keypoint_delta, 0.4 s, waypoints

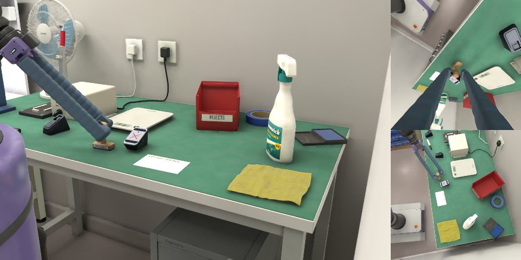R -257 338 993, 66 75 8, -12 0 99, 45. Camera 1203, 0 33 94, 100 -1 0

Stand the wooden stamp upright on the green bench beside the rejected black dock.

R501500500503499475497499525
